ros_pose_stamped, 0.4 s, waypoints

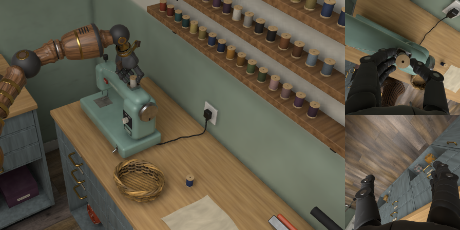R 700 -238 974, 0 0 -100, 0 100 0, 126, tips 0 -75 145, 23 74 147, 0 74 147, -23 74 147. L 416 838 1203, 15 24 -96, 92 -40 4, 29, tips 0 25 145, 23 -22 147, 0 -22 147, -23 -22 147. Camera 766 -542 2202, -10 76 -64, 98 17 5
right_pose: {position: {x: 0.6997, y: -0.2382, z: 0.9740}, orientation: {x: -0.001, y: -1.000, z: 0.000, w: 0.000}}
right_gripper: {position: 0.1261}
right_thumb: {thumb_x: 0.0000, thumb_y: -0.0753, thumb_z: 0.1451}
right_index: {index_x: 0.0230, index_y: 0.0736, index_z: 0.1467}
right_middle: {middle_x: 0.0000, middle_y: 0.0736, middle_z: 0.1467}
right_ring: {ring_x: -0.0230, ring_y: 0.0736, ring_z: 0.1467}
left_pose: {position: {x: 0.4158, y: 0.8381, z: 1.2031}, orientation: {x: -0.827, y: -0.544, z: -0.130, w: 0.061}}
left_gripper: {position: 0.0290}
left_thumb: {thumb_x: 0.0000, thumb_y: 0.0246, thumb_z: 0.1451}
left_index: {index_x: 0.0230, index_y: -0.0221, index_z: 0.1470}
left_middle: {middle_x: 0.0000, middle_y: -0.0221, middle_z: 0.1471}
left_ring: {ring_x: -0.0230, ring_y: -0.0221, ring_z: 0.1470}

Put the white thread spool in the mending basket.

right_pose: {position: {x: 0.6991, y: -0.2365, z: 0.9743}, orientation: {x: 0.000, y: -1.000, z: 0.000, w: 0.000}}
left_pose: {position: {x: 0.4134, y: 0.8386, z: 1.2029}, orientation: {x: -0.829, y: -0.540, z: -0.130, w: 0.060}}
left_gripper: {position: 0.0103}
left_thumb: {thumb_x: 0.0000, thumb_y: 0.0109, thumb_z: 0.1406}
left_index: {index_x: 0.0230, index_y: -0.0141, index_z: 0.1449}
left_middle: {middle_x: 0.0000, middle_y: -0.0137, middle_z: 0.1450}
left_ring: {ring_x: -0.0230, ring_y: -0.0141, ring_z: 0.1449}
